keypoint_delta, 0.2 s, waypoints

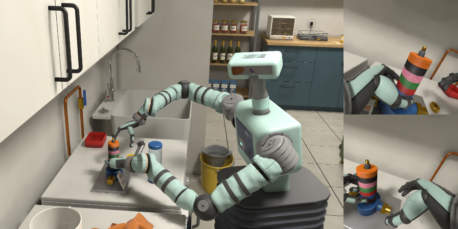R -196 710 1484, -10 87 -49, -98 1 21, 60, tips 13 3 105, 20 76 106, 5 75 105. L -224 743 1387, -28 41 87, 95 0 31, 25, tips 13 -12 105, 13 -63 105, 5 -37 60. Base. Camera 832, 1 36 93, 100 -2 0

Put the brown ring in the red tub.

R495499502499495490491495496t500500500i500500500m500500500 L500500500487500495515500505t501481497i502518496m500500496 B500500500
